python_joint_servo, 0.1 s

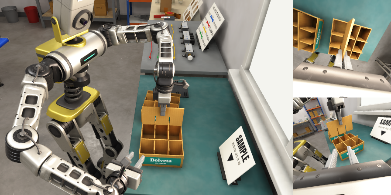R joints 78 59 -99 65 -10 82 -109, 478 -255 193, -5 97 -26, 100 5 0, 32. L joints 103 9 -102 78 -75 83 90, 472 -4 211, 0 0 -100, 39 -92 0, 3. Torso joints 454. Base. Camera 745 -724 875, -35 71 -61, 90 44 1
right.servo_j([1.357, 1.022, -1.735, 1.134, -0.176, 1.423, -1.908])
right.gripper.move(0.032)
left.servo_j([1.793, 0.165, -1.780, 1.365, -1.317, 1.450, 1.563])
left.gripper.move(0.003)
torso.move(0.454)
base.move(0.000, 0.000, 0.000)

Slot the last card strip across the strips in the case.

left.servo_j([1.772, 0.164, -1.793, 1.368, -1.333, 1.429, 1.567])
left.gripper.move(0.000)
